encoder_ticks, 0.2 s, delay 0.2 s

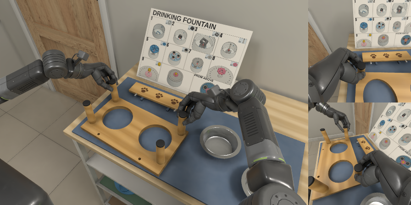R joints 79 43 -72 71 122 -71 -21, 528 -156 103, -45 36 -82, 62 79 1, 18, tips 14 32 124, 20 65 125, 4 65 125, -13 60 122, -28 62 110. L joints 49 45 -40 114 43 -68 76, 545 150 103, 15 -56 -82, -97 -26 0, 18, tips 16 -31 124, 22 -64 126, 4 -64 125, -12 -57 121, -27 -59 109. Torso joints 237. Base. Camera 64 -334 681, 59 37 -71, 51 -86 -2
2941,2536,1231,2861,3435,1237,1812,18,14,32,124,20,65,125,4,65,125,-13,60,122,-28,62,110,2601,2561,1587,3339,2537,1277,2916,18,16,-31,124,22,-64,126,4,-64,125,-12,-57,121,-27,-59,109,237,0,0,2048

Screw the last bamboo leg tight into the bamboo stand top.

2923,2640,1212,3042,3338,1437,2058,4,18,61,111,20,48,119,4,55,122,-13,60,122,-27,62,110,2641,2581,1580,3228,2795,1365,2598,3,19,-62,111,20,-43,118,4,-55,122,-12,-57,121,-27,-59,109,237,0,0,2048
